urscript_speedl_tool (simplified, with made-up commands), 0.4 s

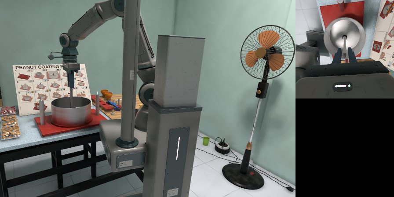R -381 279 1071, 0 100 0, -58 0 82, 21. Base. Camera 489, 2 29 96, 100 -7 0

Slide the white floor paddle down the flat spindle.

speedl(in_tool([-0.024, 0.006, -0.122, 0.00, 0.00, 0.00]), a=5)
rq_move(207)
set_base([0.000, 0.000, 0.000])
